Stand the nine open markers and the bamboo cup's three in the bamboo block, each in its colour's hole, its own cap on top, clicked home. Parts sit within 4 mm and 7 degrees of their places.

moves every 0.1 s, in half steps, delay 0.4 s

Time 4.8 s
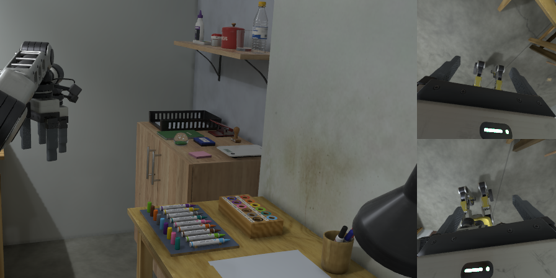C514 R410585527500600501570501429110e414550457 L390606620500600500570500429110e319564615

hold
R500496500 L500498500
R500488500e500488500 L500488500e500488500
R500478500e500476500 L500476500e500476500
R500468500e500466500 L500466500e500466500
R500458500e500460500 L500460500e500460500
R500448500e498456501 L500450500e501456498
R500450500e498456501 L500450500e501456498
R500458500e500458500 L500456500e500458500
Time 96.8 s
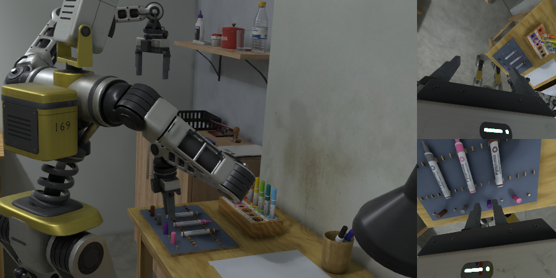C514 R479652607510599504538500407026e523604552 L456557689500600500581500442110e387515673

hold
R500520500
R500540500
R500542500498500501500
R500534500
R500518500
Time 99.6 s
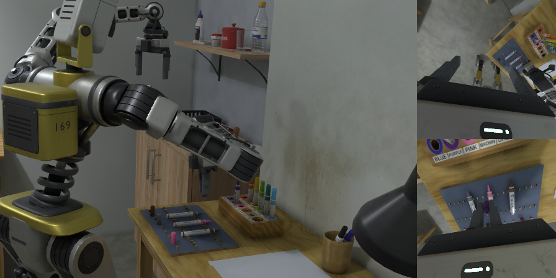C514 R511637634507600503538500407013e528592564 L456557689500600500581500442110e387515673

R554490548e492474542
R531504526
R514508510
hold
hold
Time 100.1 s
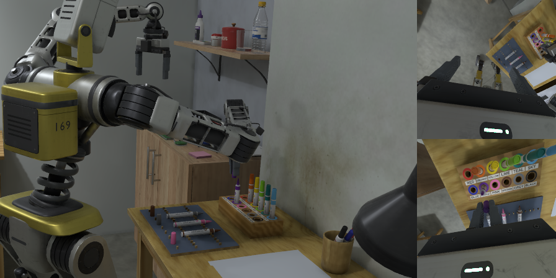C514 R532628652507600503538500407013e527583579 L456557689500600500581500442110e387515673

hold
hold
hold
R500502500
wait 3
R500516500
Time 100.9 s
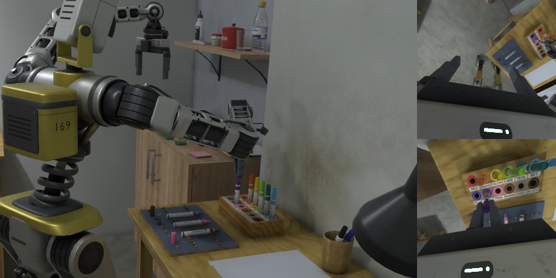C514 R534629654508600503538500407013e526583580 L456557689500600500581500442110e387515673

R500534500
R500538500
R500530500
R500524500
R499524498
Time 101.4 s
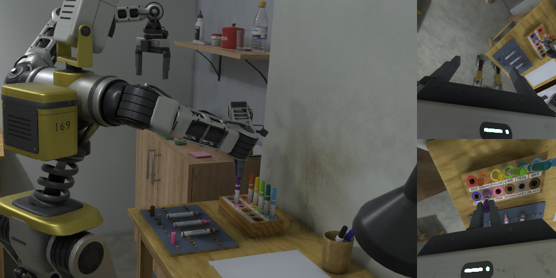C514 R534633654508600503538500407013e526585580 L456557689500600500581500442110e387515673

R501526496
hold
hold
R501514496
R501504496498500501513
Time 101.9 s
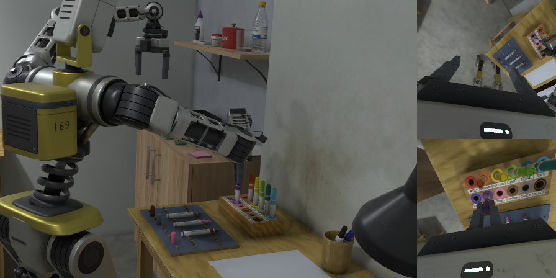C514 R534636654508600504538501407013e525586580 L455557689500600500581500442110e387515673

R501502498
R502500499
R500496500
R498492501
R498476501
R497458497499500502500
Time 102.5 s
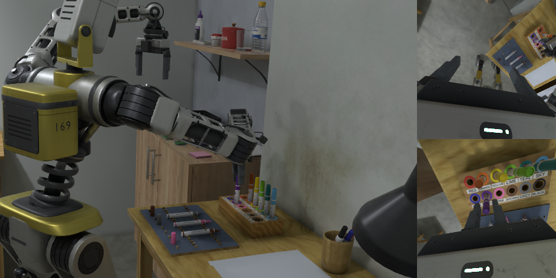C514 R534637653508600503538500407026e525586580 L456557689500600500581500442110e387515673

R488454489496500507500
R477464480495502512500
R463494467493500517500
R451528456491500524500
R436556442487500531500e502532466
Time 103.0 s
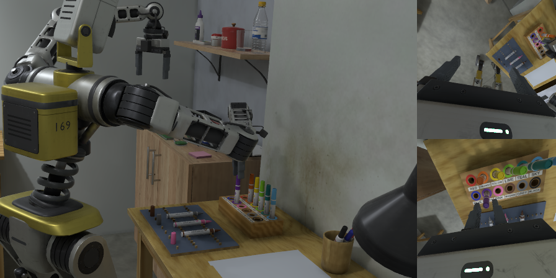C514 R533629652506600502538500407026e526584580 L456557689500600500581500442110e387515673

R425568433484500536500
R420572430483500539500
R420570430483500539500
R428568436485500534500
R439562445488500529500
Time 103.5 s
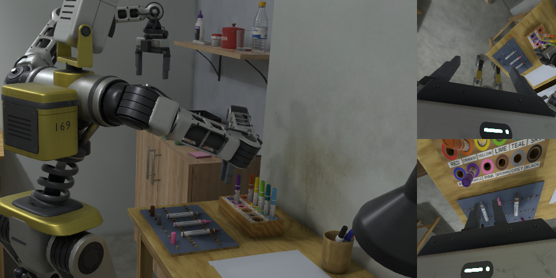C514 R518637640482598493537500407026e527590572 L456557689500600500581500442110e387515673

R460548466491500519500
R483534484
R494518495499500502500
hold
hold
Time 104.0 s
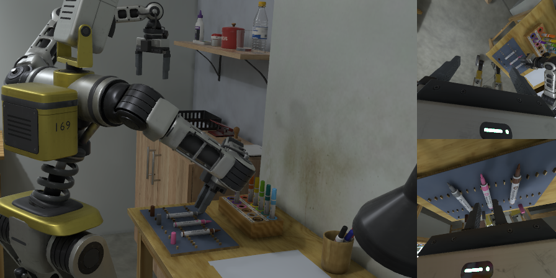C514 R500655625454587481537500407026e523601563 L456557689500600500581500442110e387515673

hold
hold
hold
R501498502
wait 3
R500516500
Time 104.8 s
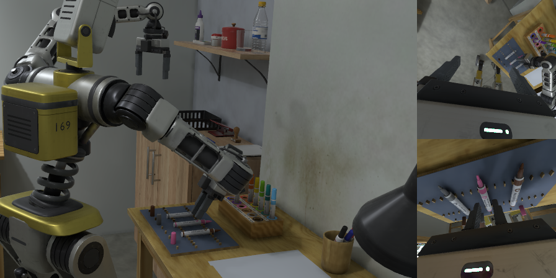C514 R500656624454587481537500407026e522602563 L456557689500600500581500442110e387515673

R500530500
R500532500
R500526500
hold
R499504498
R500500500
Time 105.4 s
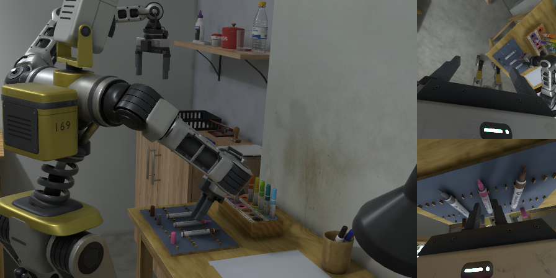C514 R500661625454587481537500407026e521603563 L456557689500600500581500442110e387515673

R500500500500500500474
hold
hold
hold
hold
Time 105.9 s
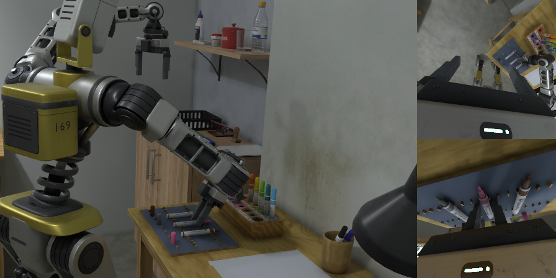C514 R500663624454587481537500407024e521604563 L456557689500600500581500442110e387515673

hold
R501484502
R506466505503500497500
R522452512507500483500
R542448521513500467500
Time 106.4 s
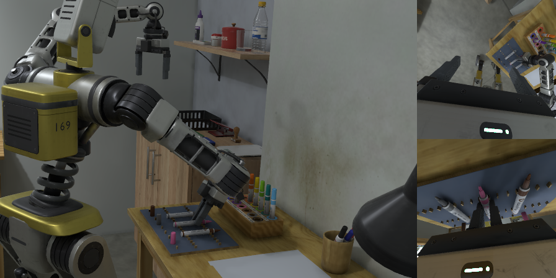C514 R500663624454587481538500407014e521604564 L456557689500600500581500442110e387515673

R555446529519500454500
R562450531523500447500
R560456532523500445500
R558458532525500444500e516472499
R554462532524500442500e513476500
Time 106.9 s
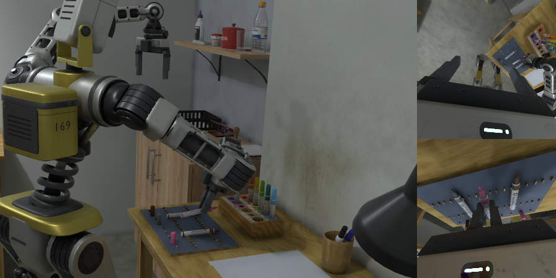C514 R508651629475596490538500407014e525598562 L456557689500600500581500442110e387515673

R551464528524500442500
R548468527525500444500
R546470526525500444500
R544474526524500442500
R541480525522500443500
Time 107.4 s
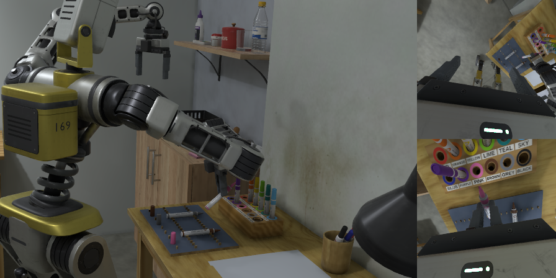C514 R524639637533594513538500407014e529592562 L456557689500600500581500442110e387515673

R538490522522500447500
R532498517519500454500
R521506513513498469500
R511510507509498481500e495506506
R503508503
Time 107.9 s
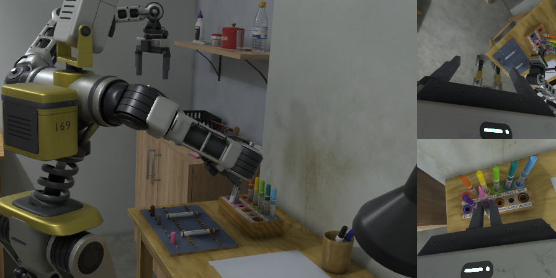C514 R535634643571565528537500407014e528593563 L456557689500600500581500442110e387515673

hold
hold
R502510499
R502522499
R500536500499500498500
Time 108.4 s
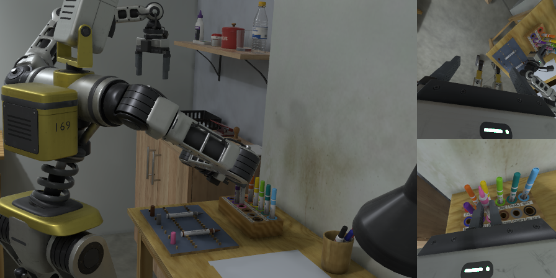C514 R538635645580550533538500408014e527595564 L456557689500600500581500442110e387515673

R498546501
R499562498
R502566499
R502520501
hold
R500502500
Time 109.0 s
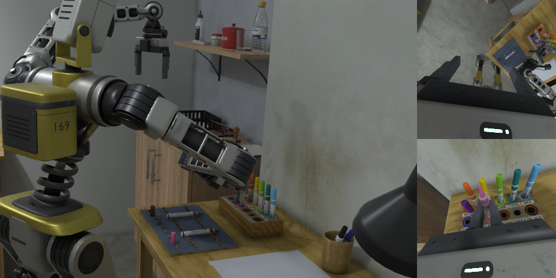C514 R537642645581549533538499407014e524599564 L455557689500600500581500442110e386515673

hold
R500500500500500500512
hold
hold
hold
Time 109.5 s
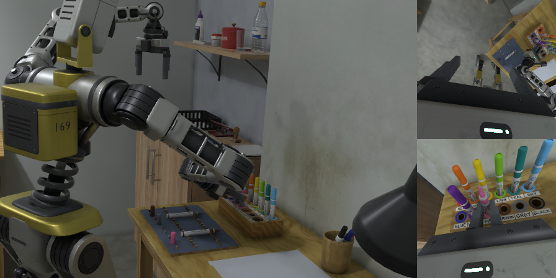C514 R538647645580550533538500408014e523600564 L456557689500600500581500442110e387515673

R497498497
R481496487497500505500e505494496
R463494469494502514500e509492487
R443496444489502526500e512492469
R426504422483500539500e513494454
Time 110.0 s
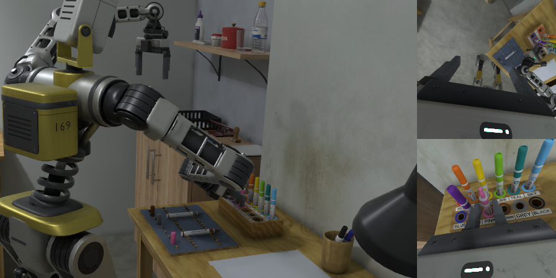C514 R538647645580550533538500408026e523600564 L456557689500600500581500442110e387515673

R418510408479500548500e513492448
R414512403477500553500e514488443
R413512399475500556500e512486442
R412510397475502556500e509486441
R410508398475502556500e507482441
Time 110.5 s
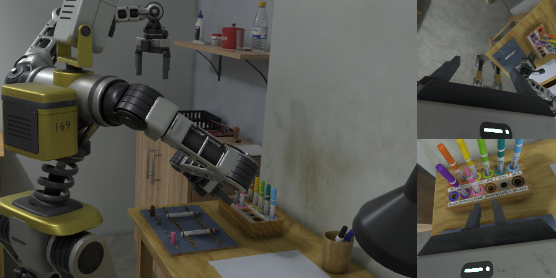C514 R521647629563574526538500407026e526598555 L456557689500600500581500442110e387515673

R411508400475500556500e505480440
R415512407478500553500e501480443
R427516418481502546500e501480449
R450518444487502531500
R472518471493500517500
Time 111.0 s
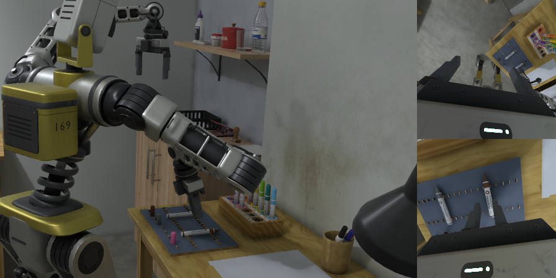C514 R497649602517598507538500408026e528593539 L456557689500600500581500442110e387515673

R488512489496500507500
hold
hold
hold
R500520500
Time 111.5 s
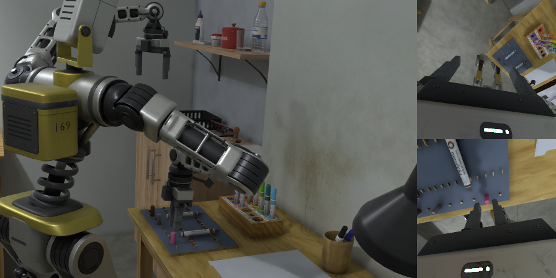C514 R485653589492600497538500407026e528591531 L456557689500600500581500442110e387515673

R500538500
R500542500
R500534500
R500518500
hold
R500500500
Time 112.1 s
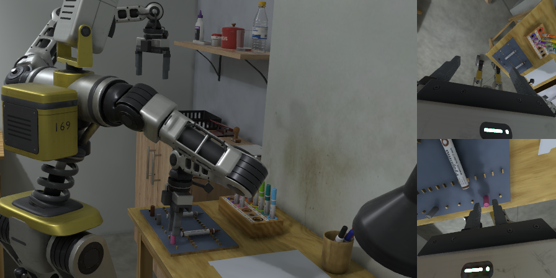C514 R485659589492600496537500407026e527593531 L456557689500600500581500442110e387515673

R500500500500500500474
hold
hold
hold
hold
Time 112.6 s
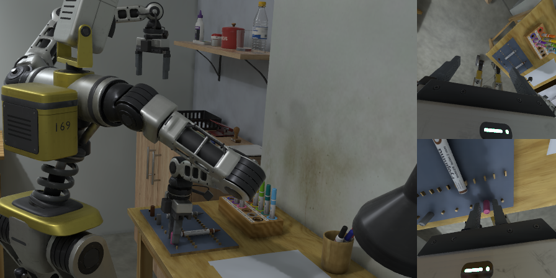C514 R485662589492600496537500407024e526594531 L456557689500600500581500442110e387515673

hold
R500478500
R503454503
R515446516
R531448534
R556450560
R575452582
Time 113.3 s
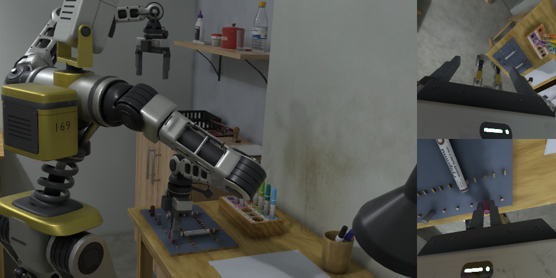C514 R485657590492600497537500407013e527592531 L456557689500600500581500442110e387515673

R585454593
R586456595
R586458595
R586458595e504484576
R586458595e502478581
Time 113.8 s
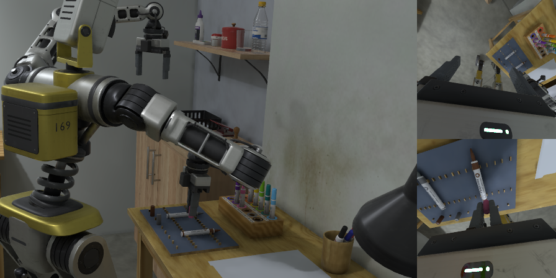C514 R501644607492600496538500407013e531589541 L456557689500600500581500442110e387515673

R587460593e497476585
R582466590
R575474580
R552490555
R530506530
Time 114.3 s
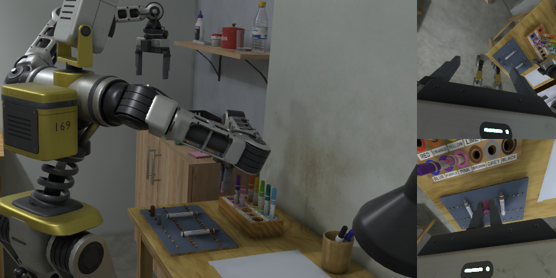C514 R525632632491600496538500407013e532585562 L456557689500600500581500442110e387515673

R514510512
hold
hold
hold
hold
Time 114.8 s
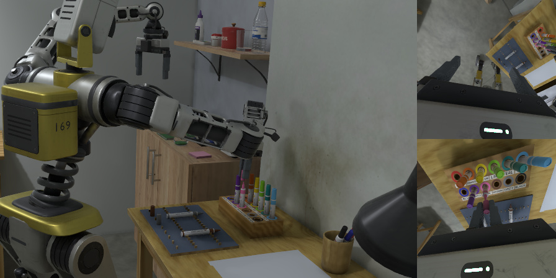C514 R537629645492600496538500407013e529581576 L456557689500600500581500442110e387515673

hold
R500518500
R500534500
R500536500
R501530502
R500524500
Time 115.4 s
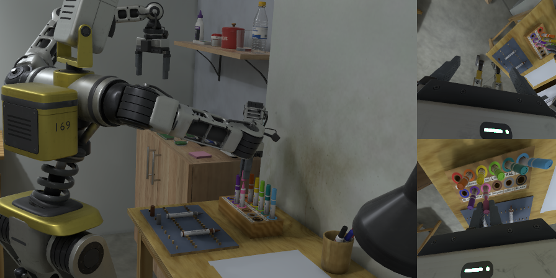C514 R537632645492600496538500407013e529582576 L456557689500600500581500442110e387515673

R499524498
hold
hold
R499512498
R499502498498500501513
